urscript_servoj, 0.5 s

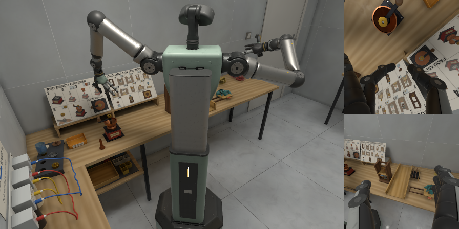R joints 6 71 27 109 -67 33 152, 522 -339 568, 51 79 -35, 85 -52 6, 126, tips 0 -75 145, 23 74 147, 0 74 147, -23 74 147. L joints 13 137 -68 115 -20 19 0, 241 660 342, 17 7 -98, 14 99 9, 24, tips 0 21 145, 23 -102 129, 0 -20 146, -23 -102 129. Torso joints 865. Base. Camera -1087 -62 997, 84 14 -52, 14 -99 -3
servoj([0.0968, 1.2456, 0.4727, 1.9035, -1.1629, 0.5774, 2.6592]) # right
rq_move(0) # right
set_thumb([0.000, -0.075, 0.145]) # right
set_index([0.023, 0.074, 0.147]) # right
set_middle([0.000, 0.074, 0.147]) # right
set_ring([-0.023, 0.074, 0.147]) # right
servoj([0.2202, 2.3846, -1.1814, 2.0094, -0.3455, 0.3392, -0.0031]) # left
rq_move(207) # left
set_thumb([0.000, 0.021, 0.145]) # left
set_index([0.023, -0.102, 0.129]) # left
set_middle([0.000, -0.020, 0.146]) # left
set_ring([-0.023, -0.102, 0.129]) # left
set_torso([0.865])
set_base([0.000, 0.000, 0.0000])

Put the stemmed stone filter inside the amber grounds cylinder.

servoj([0.0974, 1.2490, 0.4656, 1.8928, -1.1595, 0.5816, 2.6523]) # right
servoj([0.2175, 2.3871, -1.1731, 2.0154, -0.3498, 0.3355, 0.0026]) # left
set_thumb([0.000, 0.022, 0.145]) # left
set_index([0.023, -0.103, 0.129]) # left
set_ring([-0.023, -0.102, 0.130]) # left
set_base([-0.069, 0.104, 0.1501])
